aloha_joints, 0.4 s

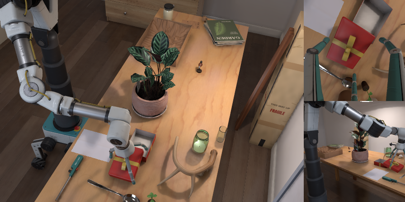R joints 35 46 -34 67 67 -79 8, 589 -474 69, 9 22 -97, 99 -10 7, 175, tips 0 -96 200, 83 48 199, -83 48 199. Torso joints 502. Base. Camera 811 -1207 1270, -13 68 -72, 97 23 4
[0.617, 0.807, -0.598, 1.166, 1.163, -1.377, 0.136, 1.00, 0.000, -0.096, 0.200, 0.083, 0.048, 0.199, -0.083, 0.048, 0.199, 0.502, 0.000, 0.000, 0.000]

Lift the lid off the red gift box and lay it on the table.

[0.637, 0.758, -0.609, 1.076, 1.162, -1.344, 0.088, 1.00, 0.000, -0.097, 0.199, 0.083, 0.049, 0.199, -0.084, 0.048, 0.199, 0.502, 0.000, 0.000, 0.000]
